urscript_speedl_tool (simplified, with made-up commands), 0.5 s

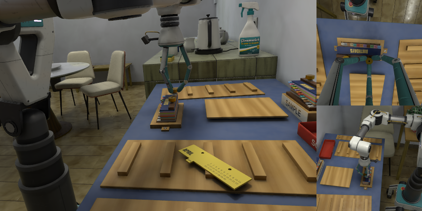R 37 199 751, 0 100 0, 58 0 82, 18, tips 0 -15 199, 13 7 199, -14 8 199. Camera 1084, -3 32 95, 100 8 0

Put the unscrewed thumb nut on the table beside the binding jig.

speedl(in_tool([0.001, 0.001, -0.021, 0.01, -0.01, 0.03]), a=5)
rq_move(251)
set_thumb([0.000, 0.000, 0.000])
set_index([0.000, 0.000, 0.000])
set_middle([0.000, 0.000, 0.000])
